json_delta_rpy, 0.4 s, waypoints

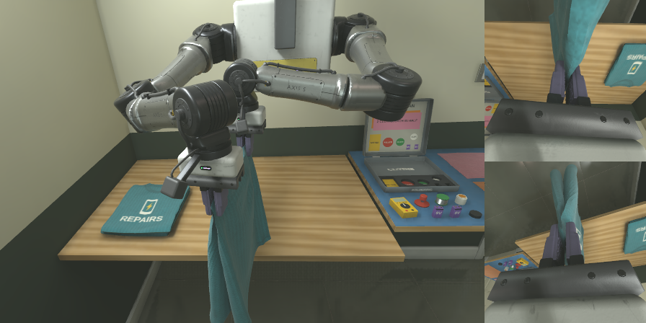R 630 -173 1206, 0 0 -100, -21 -98 0, 7. L 400 -125 1204, 0 0 -100, -20 -98 0, 7. Base. Camera 1034 -102 1497, -89 -5 -46, -2 100 -6

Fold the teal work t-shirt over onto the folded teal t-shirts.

{"right": {"position": {"x": 19.7, "y": 26.3, "z": -3.2}, "rotation": {"roll": 0.0, "pitch": 0.0, "yaw": 1.1}, "grip": 0.04}, "left": {"position": {"x": 19.5, "y": 20.8, "z": -4.1}, "rotation": {"roll": 0.0, "pitch": 0.1, "yaw": 1.3}, "grip": 0.05}}
